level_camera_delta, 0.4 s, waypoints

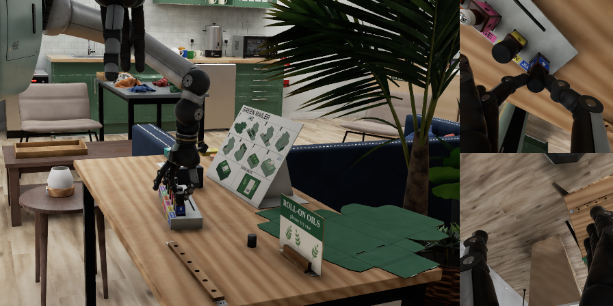R -162 68 854, 0 100 0, -5 0 100, 126, tips 0 -75 145, 23 74 147, 0 74 147, -23 74 147. L -120 467 1520, -8 99 6, 77 10 -63, 16, tips 0 18 144, 23 -88 141, 0 -16 146, -23 -78 145. Base. Camera 566, 1 22 97, 100 -3 0

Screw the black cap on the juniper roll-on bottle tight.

R500500500t500500500i500500500m500500500r500500500 L499500500500516500486t500479491i500500500m500533482r500500500 B500500500
